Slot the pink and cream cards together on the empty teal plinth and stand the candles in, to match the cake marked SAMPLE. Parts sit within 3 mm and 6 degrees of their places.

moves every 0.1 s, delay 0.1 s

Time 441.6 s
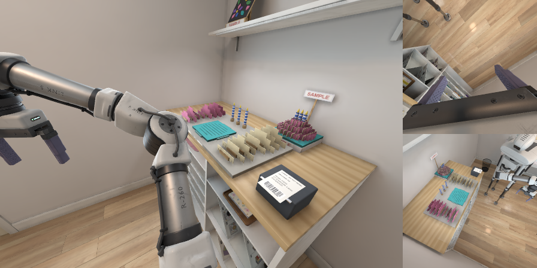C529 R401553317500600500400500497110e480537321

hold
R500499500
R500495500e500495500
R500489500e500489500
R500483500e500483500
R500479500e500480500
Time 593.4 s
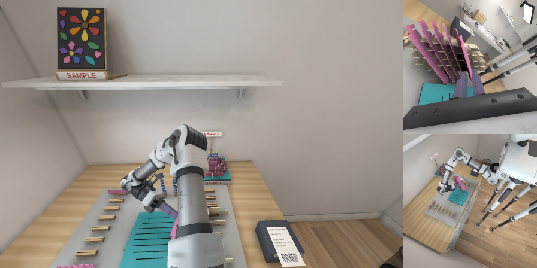C529 R479630326584534458500423437012e492549329

R505502497e506502501
R505502498e506502501
R505502498
R505502498
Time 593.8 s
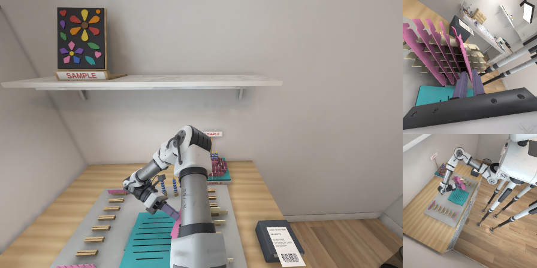C529 R481631325584534458499423437012e495550330

R504501498
hold
hold
R500500500500500500487
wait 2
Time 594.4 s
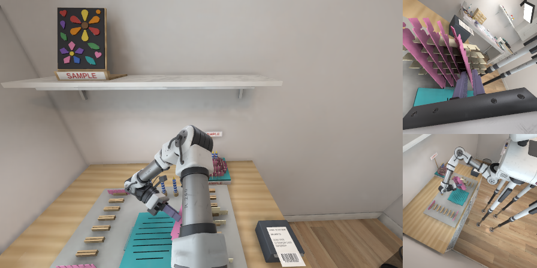C529 R482631324584534458499423437012e496550330

hold
hold
hold
R500500500500500500500
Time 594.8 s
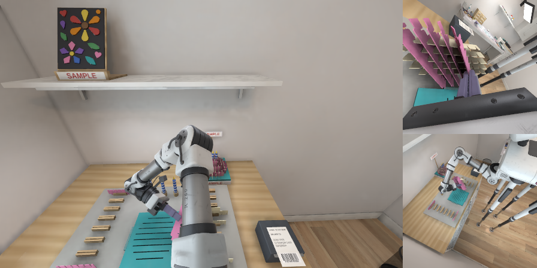C529 R482631324584534458499423436001e496550330

hold
R499500499
hold
R498499499
R498499499
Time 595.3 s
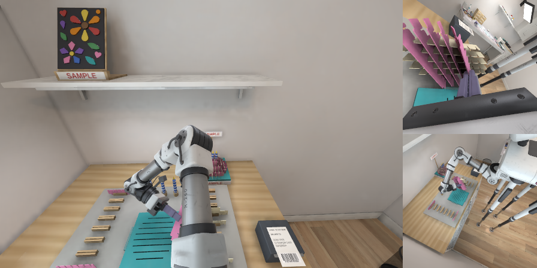C529 R482631324584534458499423436001e496550330

R499499499
R499499499
R499499498
R499499499
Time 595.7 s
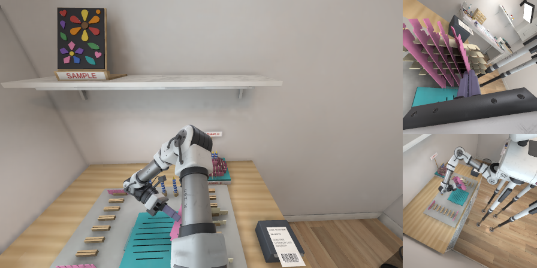C529 R481631323584534458499423436001e496550330

hold
hold
hold
hold
R501501501
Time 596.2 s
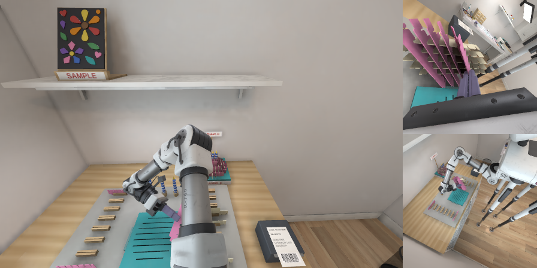C529 R481630323584534458499423436001e496549330

R502502502
R502502502501499500500
R501500500502494503500
R500499497504488506500
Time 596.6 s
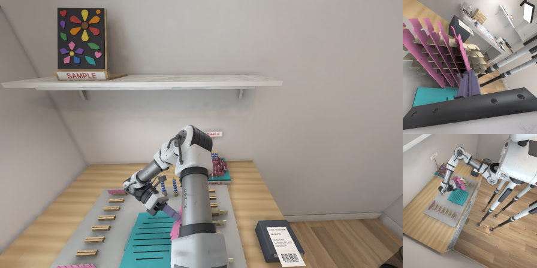C529 R482631324584534458500423436001e496550330

R499498495505485507500e506487495
R499498495506485507500e512494498
R500499497504490504500
hold
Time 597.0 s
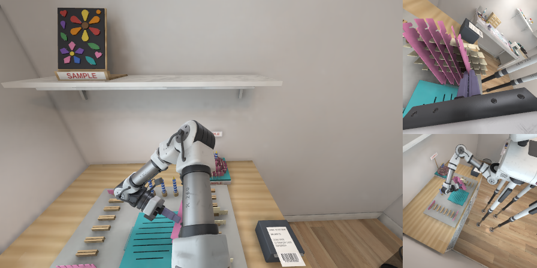C529 R482630322587544477518428433001e498545328

hold
hold
R499500502498504499500
R499501504497509497500
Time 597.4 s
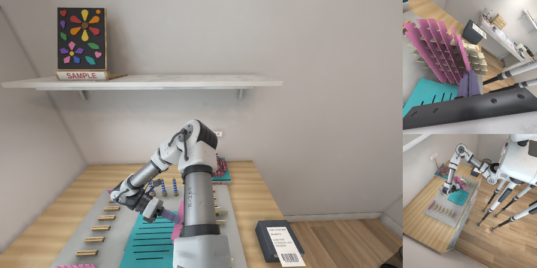C529 R482630322587545480521429432001e499545328

R499501504496511495500
R499501503496509496500
R499500499500500500500
R500498495504490505500
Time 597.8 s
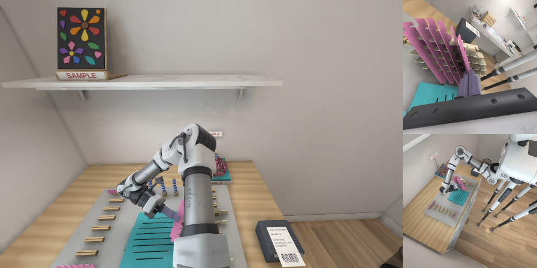C529 R481630323586539467509425434001e499549330

R500497493505484508500
R500497494505485507500
R500499499501497501500
R499501503497509496500
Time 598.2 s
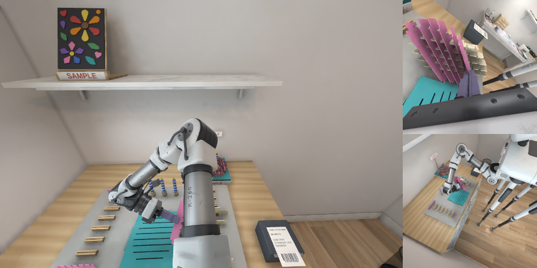C529 R481629321587548485526431432001e499543327

R498502506494516493500
R498502505495515493500
R499500501499503498500
R500499496503491504500
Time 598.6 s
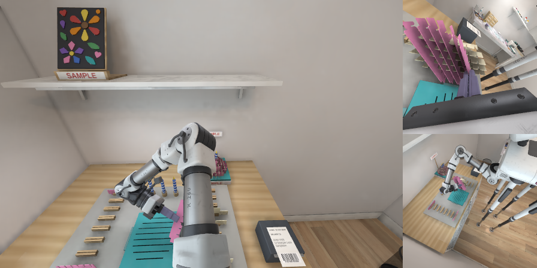C529 R480630323586540468510426433001e498548329

R501497493505484507500
R500497494505485507500
R499499499501497502500
R498501504497509496500
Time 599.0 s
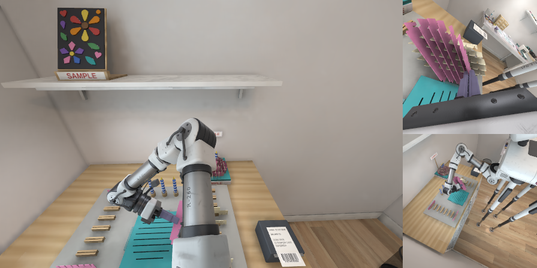C529 R480629321587547485526431433001e498543327

R498503507494516493500
R499502506494515493500
R500500501498504498500
R499499497503493503500
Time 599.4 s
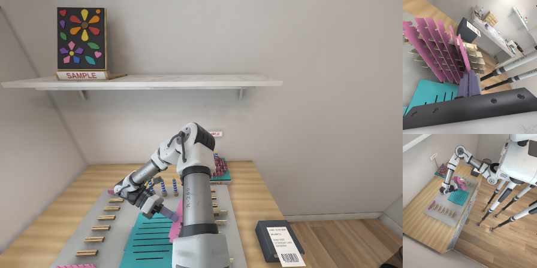C529 R480630323586540468510426434001e498548329

R499498495505488506500
R500498495504488506500
R500499497502492504500
hold
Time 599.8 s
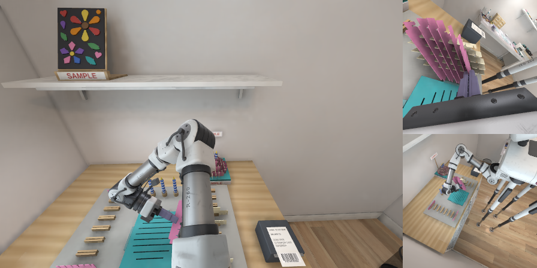C529 R480629321587546481522430432001e498544328

hold
hold
hold
R500501503498506497500
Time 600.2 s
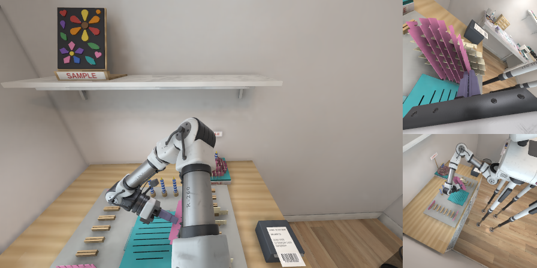C529 R480629321587547484525430433001e498543327

R499501505496512495500
R498502506495514493500
R498502505496512494500
R499501501499503499500
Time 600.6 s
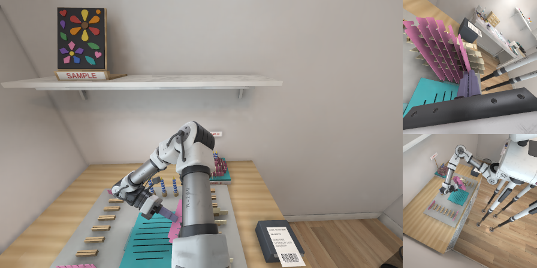C529 R479629322586541470512426433001e497547329

R500499496503493504500
R500497494505487506500
R499497494504487506500
R499499499501497502500
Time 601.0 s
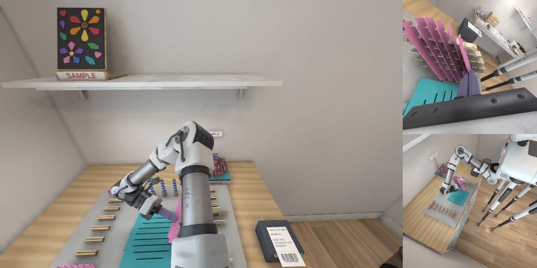C529 R479629322587543476517428432001e497546328

R499501504497508497500
R498502507495513494500
R498502505495512494500
R499500501499503498500
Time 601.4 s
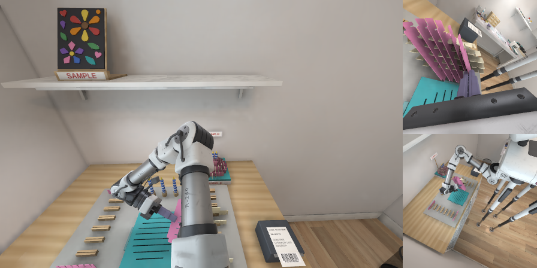C529 R478629322586541470512426433001e496547329

R500499496503493503500
R500497494505487506500
R499497494504487506500
R499499499501497502500
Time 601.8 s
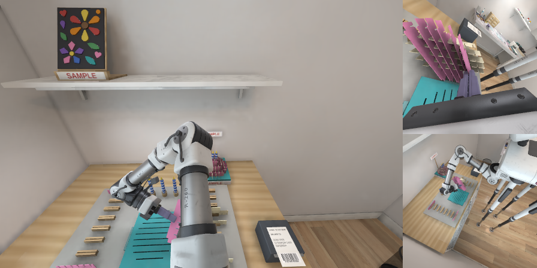C529 R478629322587543475517428433001e496546328

R498501504497508497500
R498502507495514494500
R498502506495512494500
R499501501499503498500
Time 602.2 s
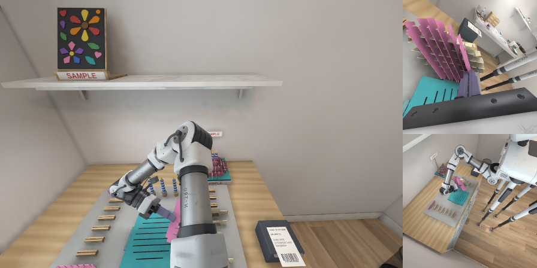C529 R477629322586541470512426433001e496547329

R499499497502494502500
R499497495504490505500
R500497495504491504500
R499498497502494503500
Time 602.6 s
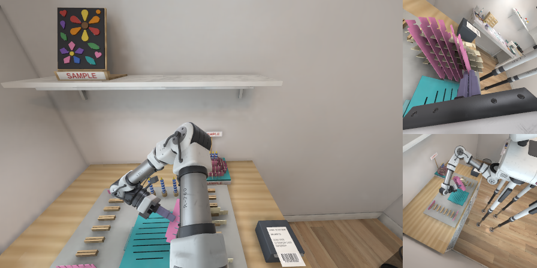C529 R477628322587542473515427433001e495546329

R498499499
R497500501
R497499500
hold
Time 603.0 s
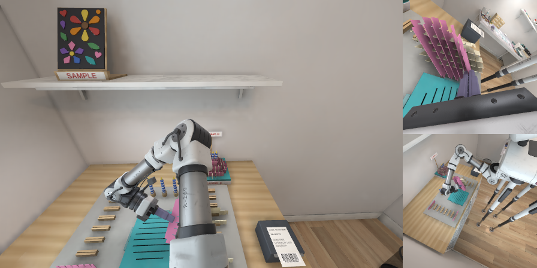C529 R476628321587545478520429433001e495545328

hold
hold
R493494500
R485488500
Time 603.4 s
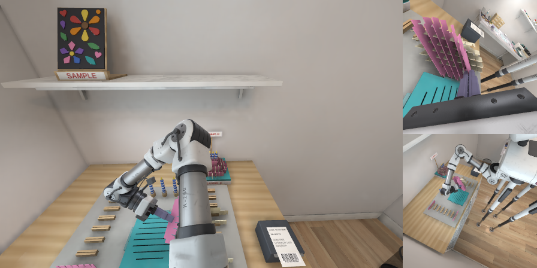C529 R476627321587545478520429433001e495544328

R481485499
R482486499
R484489499500498503500
R485492498499496507500
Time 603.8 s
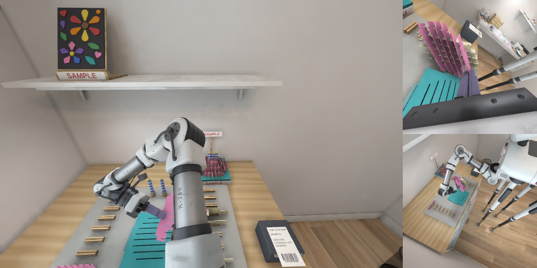C529 R468622321587545478520429433001e491543326

R483493497499495511500
R480492497498494513500
R477491496498493515500e508492497
R476491495498492516500e512498500
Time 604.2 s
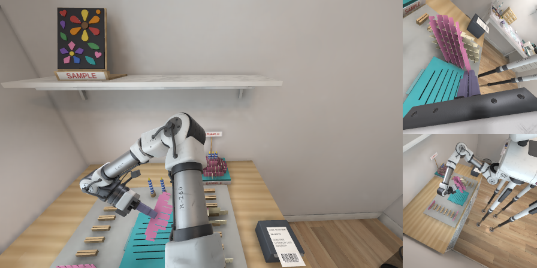C529 R460618320580558484537432437001e491539325

R475490495497492516500e513504503
R475490496497492516500e512504503
R475490496498493515500e511506504
R477491496498493514500e510510506
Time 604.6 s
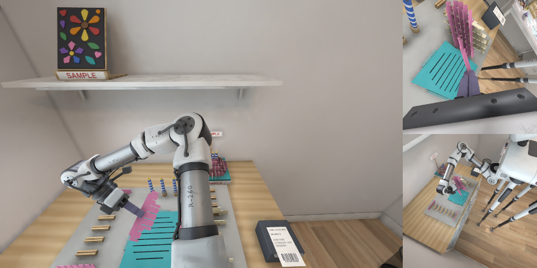C529 R450614318565575491559442444001e496539325

R481492497498494512500e508508505
R483494497498495510500
R479498497499496509500
R474501498499496509500
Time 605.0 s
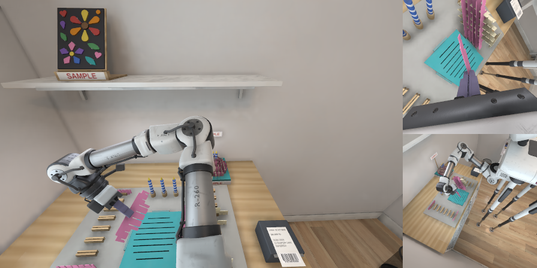C529 R442611317553585494572451451001e499542327

R468503499498495510500
R463504499498494512500
R458505499498494513500
R454505498498493514500
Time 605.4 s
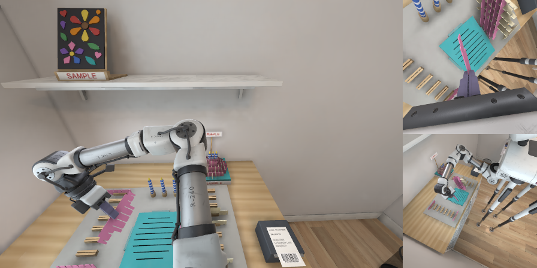C529 R428612316540592495582462458001e494544328

R450505498498492515500
R449505497498492516500
R447504497498492517500
R447504498498492517500
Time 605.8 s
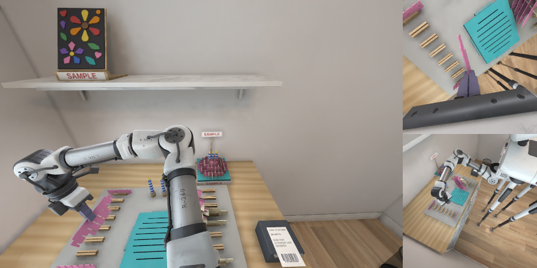C529 R407614315520598495593480469001e486549328

R447504498498492517500
R447504497498493517500e481520501
R449503497498493516500
R452503497498493515500
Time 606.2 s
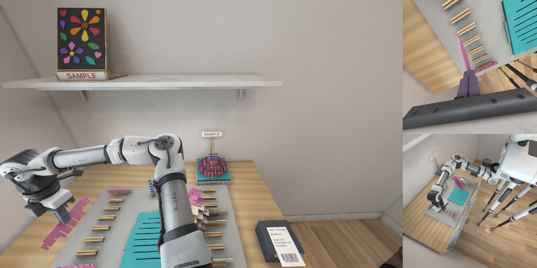C529 R385616314497600493598501479001e477556329

R455502497498493515500
R459503497498494513500
R465502499498495511500
R470503498499495510500
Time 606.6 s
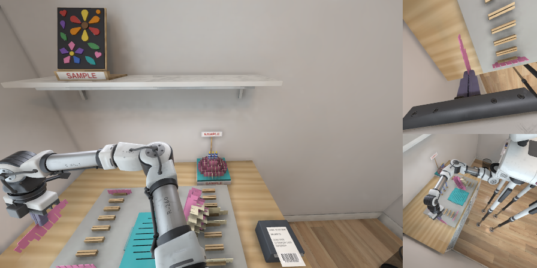C529 R367617313479597489597519489001e470563328

R472511499499495511500
R472521499498495512500
R469529499498494514500
R466532499498493515500
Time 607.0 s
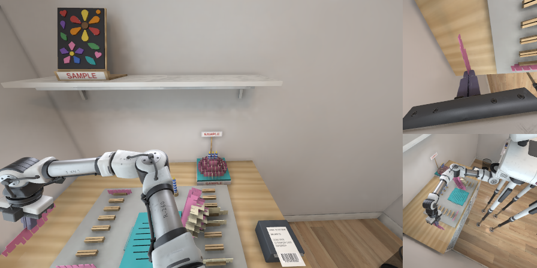C529 R355623313465593485594534495001e466570328

R468530498498493515500
R474527499498494513500
R485528500499496508500
R494530500
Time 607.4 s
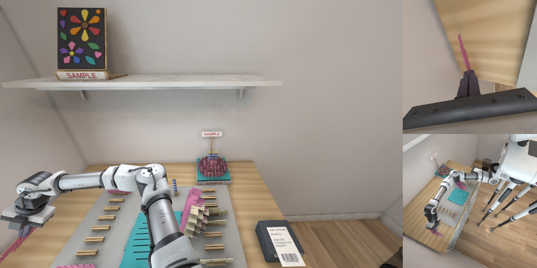C529 R343635313450584478586551503001e463583327

R499532500
R500530500
R501519500
hold
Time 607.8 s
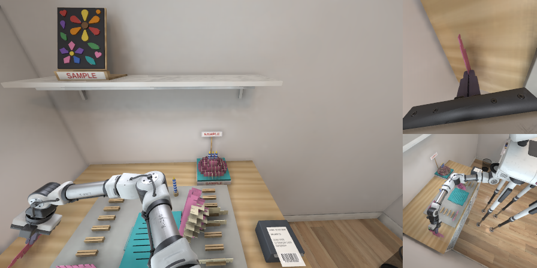C529 R342648313450584478585552503001e462591326

hold
hold
R500500500
R500501500
R500502500
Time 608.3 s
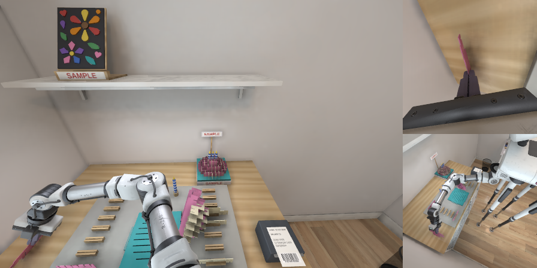C529 R343648313449584478585552503001e462592326

R500503500
R500503500
R500500500
hold
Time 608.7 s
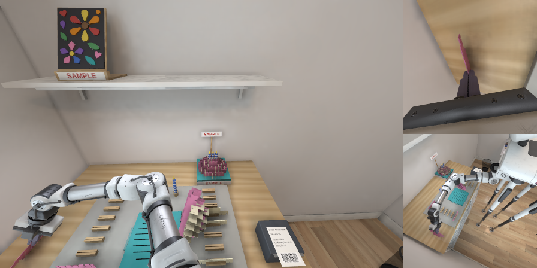C529 R342649313449583478585553503001e462592326

hold
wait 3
R500500500500500500540
R500500500500500500540
R500500500500500500540
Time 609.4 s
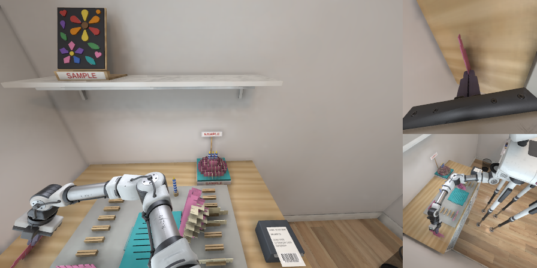C529 R343649313450584478585552503001e462592326

R500500500500500500540
R500500500500500500540
R500500500500500500540
R500500500500500500540
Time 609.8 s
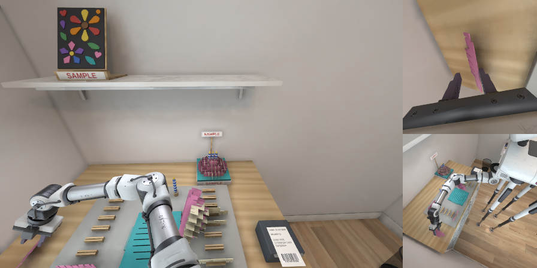C529 R343649313450584478585552503040e462592326

R500500500500500500540
R500500500500500500535
hold
hold
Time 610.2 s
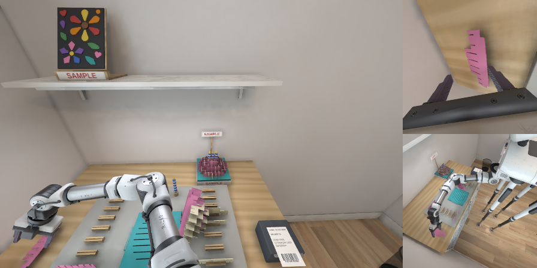C529 R343649313450583478585552503088e462592326

hold
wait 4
R502486500
R504471500
R506462500
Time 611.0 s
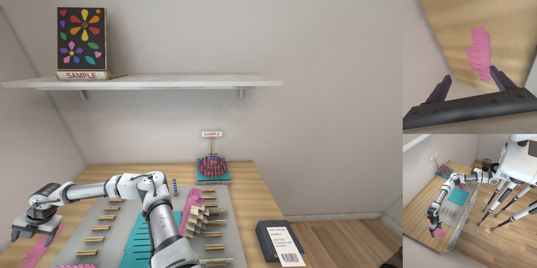C529 R343645312449583478585552503088e462591326

R507465498500500501500
R507471494500499504500
R508477489501496507500
R510478485501495510500
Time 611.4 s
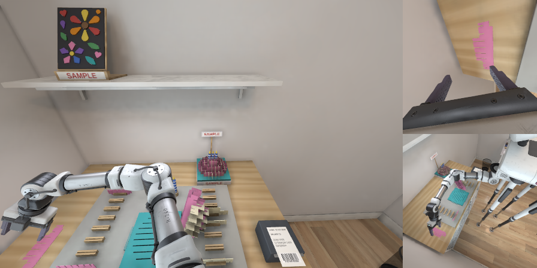C529 R346632311447582478583556504088e466584329

R512475482501494511500
R514471479502493513500
R515468477502492514500
R516467476501492515500
